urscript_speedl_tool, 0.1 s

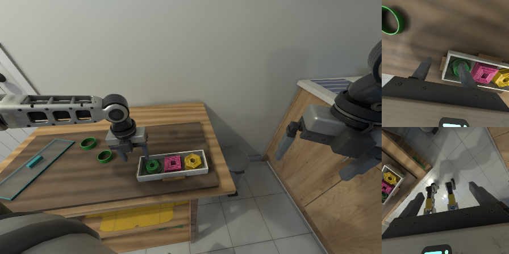R 253 252 174, 0 100 0, 92 0 -40, 110. L -198 416 314, 0 100 0, 99 0 14, 65. Base. Camera 1292, 0 66 75, 100 0 0

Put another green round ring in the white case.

speedl(in_tool([0.000, 0.000, 0.000, 0.00, 0.00, 0.00]), a=5) # right
rq_move(0) # right
speedl(in_tool([0.092, -0.225, -0.003, 0.00, 0.00, 0.00]), a=5) # left
rq_move(104) # left
set_base([0.000, 0.000, 0.00])
